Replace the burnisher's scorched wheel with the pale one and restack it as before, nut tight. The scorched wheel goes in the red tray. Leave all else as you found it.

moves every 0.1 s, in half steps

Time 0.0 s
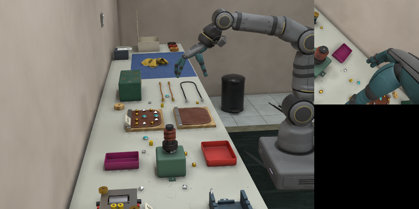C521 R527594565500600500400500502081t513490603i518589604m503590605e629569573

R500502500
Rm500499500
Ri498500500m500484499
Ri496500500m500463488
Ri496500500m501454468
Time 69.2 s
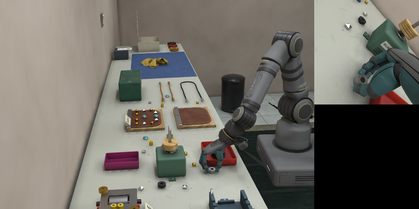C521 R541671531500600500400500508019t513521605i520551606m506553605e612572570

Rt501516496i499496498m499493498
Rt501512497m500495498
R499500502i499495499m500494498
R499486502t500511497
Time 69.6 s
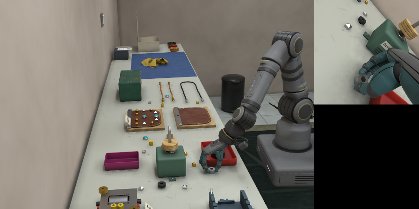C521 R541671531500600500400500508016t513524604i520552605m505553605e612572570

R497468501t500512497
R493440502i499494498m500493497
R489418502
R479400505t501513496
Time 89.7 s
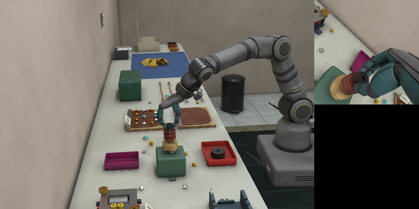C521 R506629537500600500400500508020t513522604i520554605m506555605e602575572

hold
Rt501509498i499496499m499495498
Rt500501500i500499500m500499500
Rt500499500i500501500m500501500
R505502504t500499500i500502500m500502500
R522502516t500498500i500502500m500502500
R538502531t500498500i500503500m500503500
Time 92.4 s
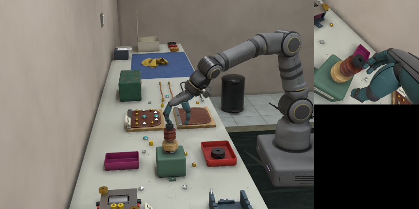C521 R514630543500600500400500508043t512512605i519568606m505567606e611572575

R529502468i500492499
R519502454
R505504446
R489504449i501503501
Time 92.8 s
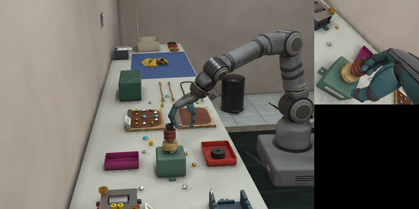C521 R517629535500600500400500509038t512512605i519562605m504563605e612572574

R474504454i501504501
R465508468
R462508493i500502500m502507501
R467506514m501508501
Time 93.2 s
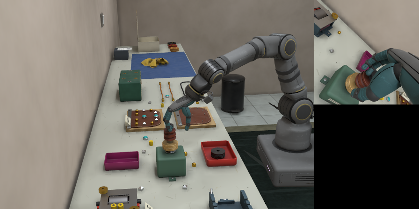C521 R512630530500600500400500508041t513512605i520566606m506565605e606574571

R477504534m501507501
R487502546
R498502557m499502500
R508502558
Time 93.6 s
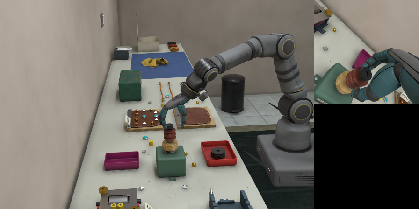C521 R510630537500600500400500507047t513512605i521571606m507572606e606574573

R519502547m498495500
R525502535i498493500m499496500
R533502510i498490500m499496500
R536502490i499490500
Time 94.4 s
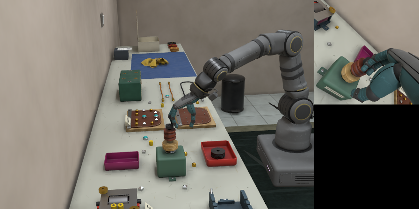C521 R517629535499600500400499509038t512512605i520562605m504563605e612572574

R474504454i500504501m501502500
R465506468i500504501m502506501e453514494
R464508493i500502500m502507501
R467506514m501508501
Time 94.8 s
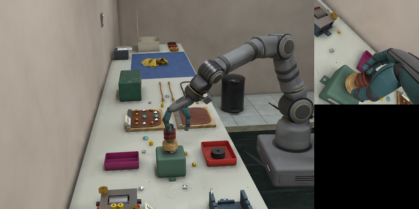C521 R512630530500600500400500508041t513512605i520566605m506566605e605574572

R477502532m500503500
R484502543
R483502541
R483502528m498496500
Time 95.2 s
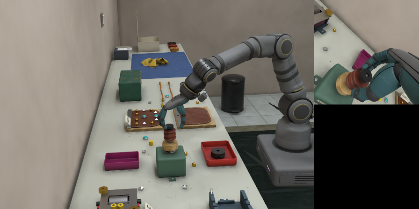C521 R509630536500600500400500508044t513512605i520566605m506570605e604574574

R486502510m498495500
hold
R497502501
hold
hold
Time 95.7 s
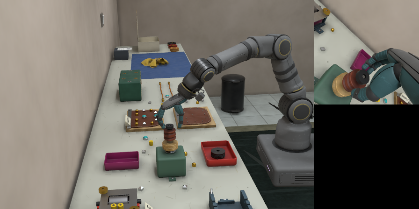C521 R507630537500600500400500508042t513512605i520566605m505566605e603574574

R515502518
R527502536
R534502540
R534502530
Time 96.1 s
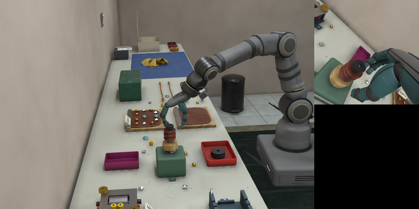C521 R511630542500600500400500508044t513512605i520571605m505566605e608572575

R535502509i499494500
R535502487i500494500
R528502470i500496500
R519502454
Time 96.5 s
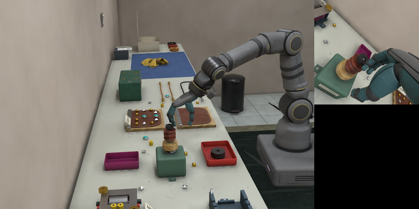C521 R517630540499600500400499508040t513512605i519563605m505566605e613571575

R502504448
R489504449i500502500
R475504457i500503500m501502500
R464508470
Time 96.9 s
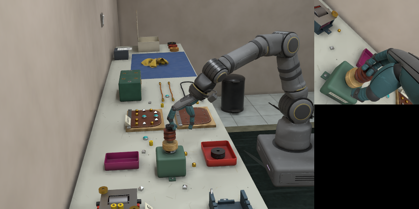C521 R515629531499600500400499508039t513512605i520565605m505561604e609572573

R462508493m502507501
R467508514m502508502
R475506533m501509502
R485504548
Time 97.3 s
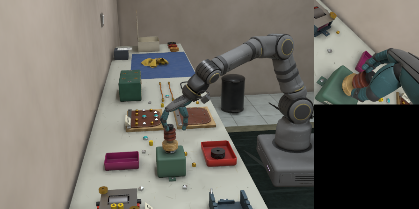C521 R510630532500600500400500507043t513512605i520566605m508569606e604574573

R495504560m499504501
R508504560
R518502549m498496500
R527502536i498493500m498496499
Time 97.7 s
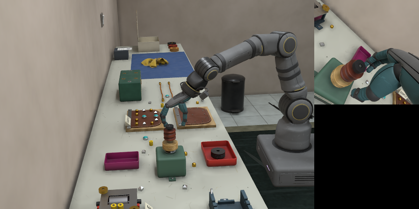C521 R511630542500600500400500508047t513512605i521573605m506570606e608572575

R533502510i499491500m499496499
R536502490i499491500
R528502470i500495500
R518502456m500499500
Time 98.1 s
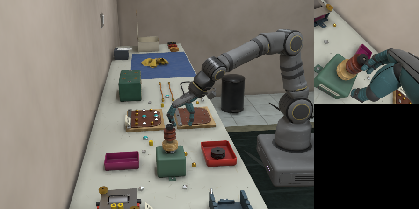C521 R517630540500600500400500508041t512512605i519563605m505567605e613571575

R502504449i501501500
R488504451i501503500
R475504457
R467504469i500502500m501505501
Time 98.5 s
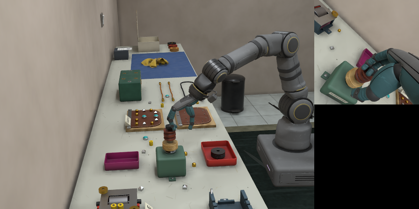C521 R515630531499600500400499508039t513512605i520565605m505562604e609572573

R471494485m501507502
R481478499m501506501
R478472520m500505501
R469476533m500501500
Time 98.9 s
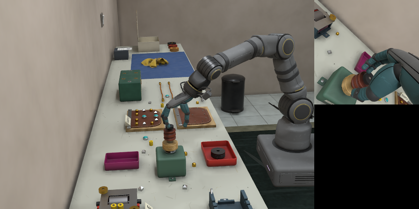C521 R511626532500600500400500508043t513512605i520566605m506569606e605574573

R464488540m499498500
R469496533
R482500521
hold
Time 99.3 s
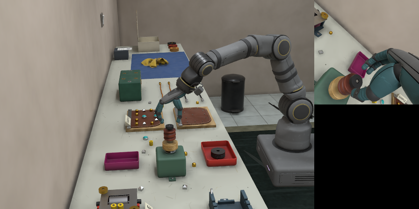C521 R506625537500600500400500508042t513512605i520566605m505567606e602575574

hold
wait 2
Rt500498500i499504501m500496498
Rt500491501i497511501m499482489
Rt500483500i495518500m499472473
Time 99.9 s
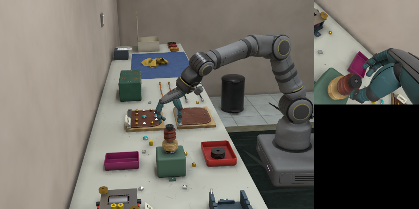C521 R506625537500600500400500508045t512506605i518574607m504554598e602575574

Rt501481499i495518498m500478466
Rt501486498i496511497m501489473
Rt500493498m501499486
Rm501499493
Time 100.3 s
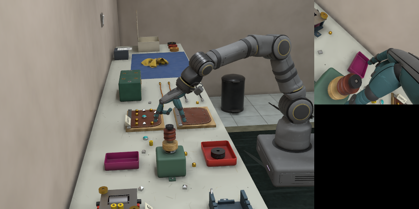C521 R506625537500600500400500508060t513490603i513589604m505538566e602575574

Rm500499496
hold
hold
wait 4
R499502502496496500500t500506501i499495501
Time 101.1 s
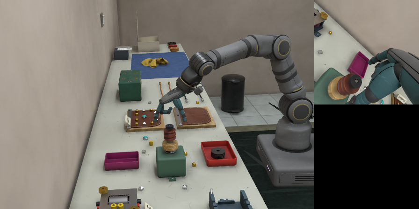C521 R506625537500600500400500508060t513490603i513589604m505536563e602575574

R499504502489492500500t500512502i499487502
R499504504481486499500t500516501i500483501
R500504506473482499500t500513500i500486500
R498504506468478499500t500510500i500496500
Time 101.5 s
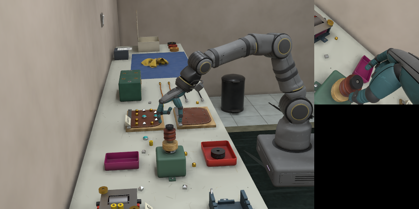C521 R506625537501599488400501499035t513506605i513571605m505536563e604574576

R498504506467476498500t500504500i500497500
R498504506465474498500t500505500i500495500m500500499
R497504508463474495500t501509499i501489499m500500498
R495502507463474495500t500502500i500498500m500501500
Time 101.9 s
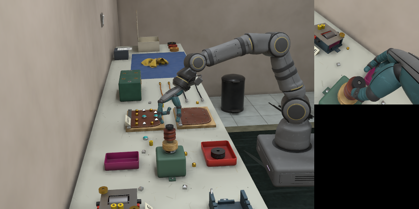C521 R506625537506595468401501483023t513514604i513564605m505536562e604574581

R496504505464474493500t500498500i500503500m500500501
R496504505465474491500m500500501
R496504505466474489500e460528551
R496506505466474489500
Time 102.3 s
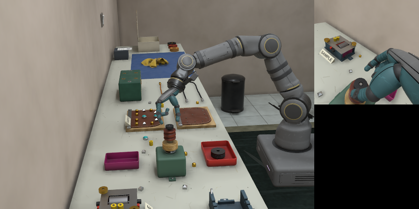C521 R506626537517585451405501468029t513511604i513568605m505536563e598577588

R496506505466474488500
R497506503467474486500
R495506502468474484500
R495508502468474484500
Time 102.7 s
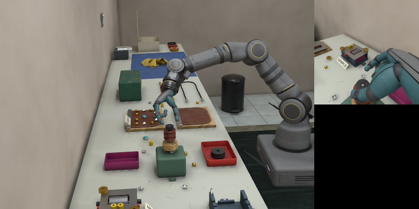C521 R506626537533572439412501453029t513511604i513568605m505536563e589584597

R494512504468476482500
R495516502469476480500
R497522501471474481500
R496526500473474480500
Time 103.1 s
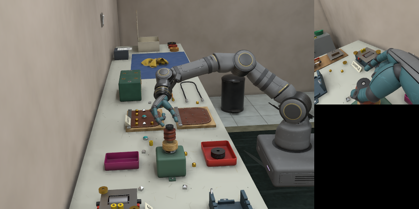C521 R505628538550555433420500440029t513510604i513568605m505536563e580596600

R496528500475478480500
R497526501480482484500
R500520500485488488500
R500512500492492493500
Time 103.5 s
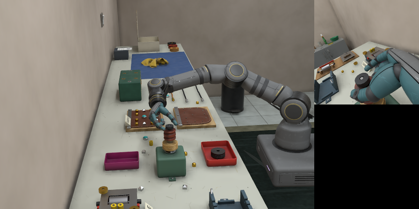C521 R505631538562542434427500432029t513510604i513568605m505536563e572607600

hold
hold
hold
Rt500504500i500497500
Rt500506500i500495500
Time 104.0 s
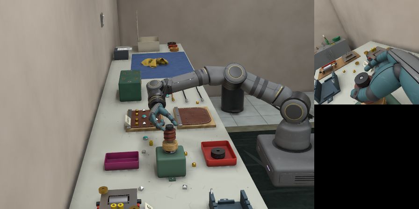C521 R505631538563541434428500431027t513512604i513567605m505536563e571608599

R502500501i500495500
Rt500505500i500495500
Rt500504500i500496500
Rt500504500i500496500
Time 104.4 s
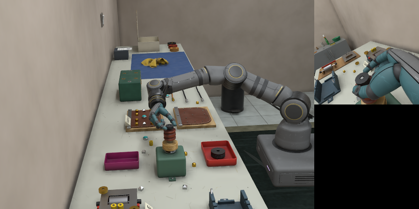C521 R505631538563541434428500431017t513519605i513560605m505536563e571608599

Rt500504500i500496500
Rt500504500i500496500
Rt500504500i500496500
Rt500504500i500501500
Rt500507498i500493498m500500499
Rt502521492i503478492m500500498
Rt504533484i506466484m500500497
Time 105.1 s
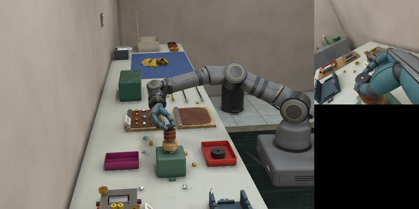C521 R505631538563541434428500431011t513524604i513557605m505536561e571608599

Rt504535482i506465482m500500497
Rt504535482m500500497
Rt504535482m500500497
hold
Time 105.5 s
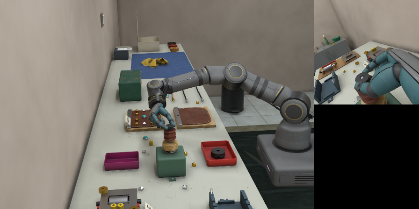C521 R505631538563541434427500431010t513524604i513556605m505537557e571608599

Ri506465482m500500497
hold
hold
Rm500500498
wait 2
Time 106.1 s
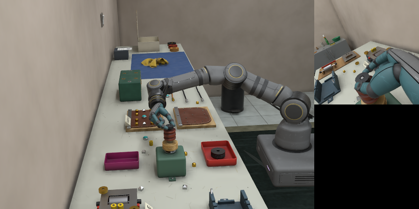C521 R505631538563541434427500431010t513524604i513556605m505537553e571608599

Rm500501499
R500502500500502500500
R501502503500516500500
R503500503500532500500
R505500504500544500500
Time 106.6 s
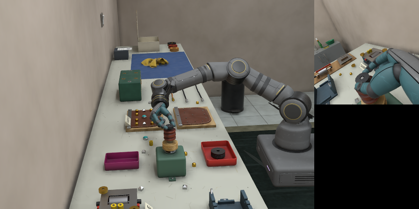C521 R506631538555541427420500440010t512524604i513556605m505538553e575604602

R505502504500546500500
R505502504500548500500
R505502504500548500500
R505502504500548500500
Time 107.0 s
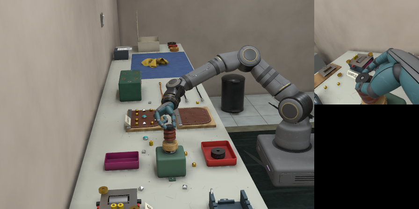C521 R506631538532541414406500465010t511525604i513556605m505538553e586593608

R506502502500548500500
R506502502500548500500
R506504502500548500500
R504504501500548500500
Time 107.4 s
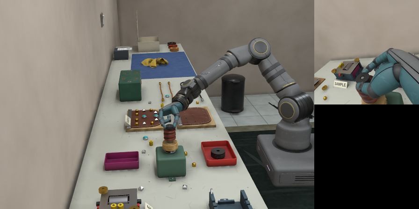C521 R506631538506540409400500494009t511526603i513557605m505538553e596587610

R503506499500548500500e528528562
R505508498503544499500t508533483i507464480e505594608
R505506498503542499500e482648623
R504502501503544499500
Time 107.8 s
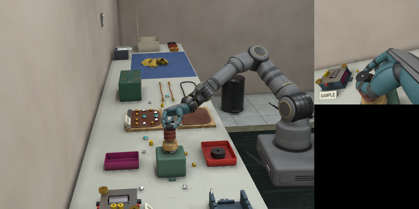C521 R507632537483542411402501519008t512527603i514558606m505538553e599597624

R504500501499548502500
R501500503497540503500t507531485i506463480
R499500504
hold
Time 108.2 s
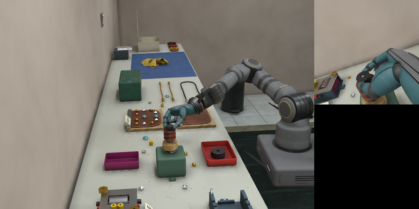C521 R507631537466541415407500537008t509528602i514559606m505538553e595612631

hold
R497502503500520500500
R499504502500536500500
R500504500499548502500t511530485i506462479e462504475
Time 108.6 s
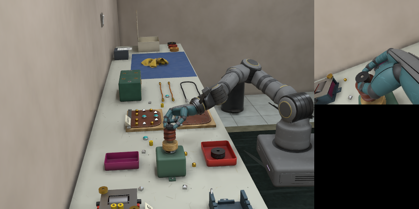C521 R507631539457542420412501548008t510527603i513557605m505538553e593612630

R501502498499550502500
R498500489499534502500t505533483i506466482
R495500490499518502500
R495502492
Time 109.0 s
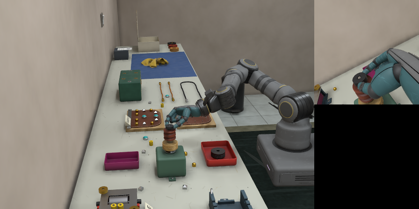C521 R508631539443542430423500563007t509527602i513556605m505538553e589611627

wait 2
R492502493t506525489i504473488
R492500493t502509497i501490497
Rt500499500i499500500
R493500495t500499500i500501500
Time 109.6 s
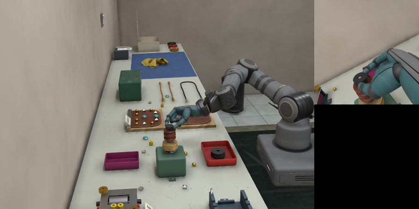C521 R508631538442542430423500564009t508526602i513558605m505538553e589611626

R496496499t501499500i501501500
R501490503t501499500i501501500
Rt502493501i500505500m500500501
Rt504485502i500511500m500499505
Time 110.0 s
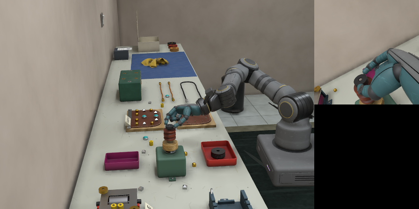C521 R508629539442541430423500564014t509523603i513561606m505538553e589610627

Rt504483502i500512500m500500505
Ri500507500m500500505
Rt501495500m500500505
hold
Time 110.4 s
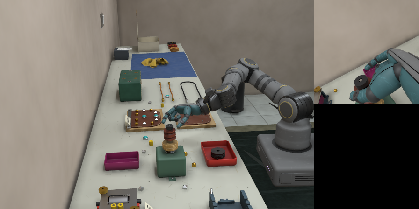C521 R508629539442541430423500564034t512507605i513571606m505537560e589610627

R501500503t500498500i499502500m500500503
R506490507t500492500i499508500
R514478514t501487500i500513500
R526460522e534492519
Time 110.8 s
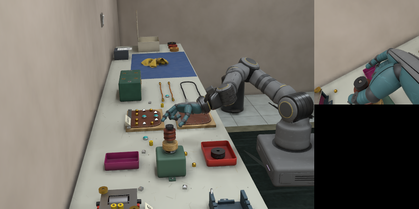C521 R509627540442541430423500564046t512500605i512580606m505537562e591610627

R535446532e546492525
R542438537t500498500
R540436536
R535448528
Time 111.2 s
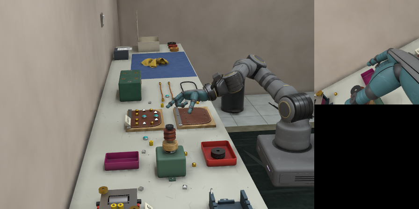C521 R515617546442541430423500564055t513493604i513585605m505537562e600608632

R525464520
R513482511
hold
hold
